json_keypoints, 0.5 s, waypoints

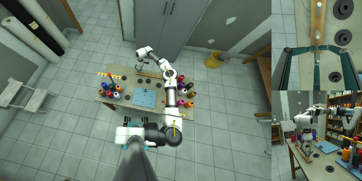R 700 -26 59, 0 0 -100, -79 61 0, 7, tips 0 -10 199, 9 6 200, -8 5 199. Base. Camera 78 -3 1033, 36 1 -93, 3 -100 0
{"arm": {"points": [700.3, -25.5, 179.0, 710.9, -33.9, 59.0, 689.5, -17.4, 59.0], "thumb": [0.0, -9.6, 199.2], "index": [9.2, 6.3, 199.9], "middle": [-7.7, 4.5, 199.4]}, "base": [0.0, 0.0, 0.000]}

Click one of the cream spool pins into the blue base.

{"arm": {"points": [639.5, -19.5, 209.2, 647.2, -25.7, 89.2, 631.4, -13.5, 89.2], "thumb": [0.0, -0.2, 196.2], "index": [-3.7, -1.9, 194.5], "middle": [2.1, -0.9, 195.5]}}
